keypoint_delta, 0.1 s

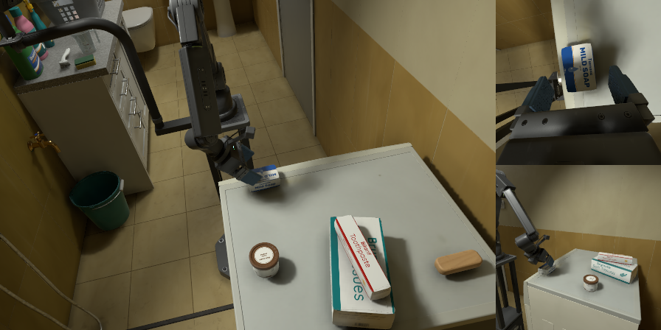R -92 703 738, 63 77 12, 19 0 -98, 92. Camera 1635, -10 68 72, 99 14 0

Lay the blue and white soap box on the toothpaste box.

R504506501500500499500500499
